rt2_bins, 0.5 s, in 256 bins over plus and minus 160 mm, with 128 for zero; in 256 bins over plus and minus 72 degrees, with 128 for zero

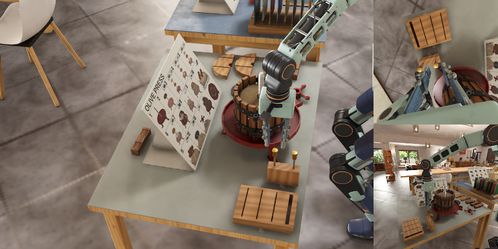R 381 483 188, 0 0 -100, 100 0 0, 35. Base. Camera 270 1527 1274, 25 -68 -69, -96 -26 -9

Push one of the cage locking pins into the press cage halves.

0 128 127 94 128 128 128 191 128 128 128
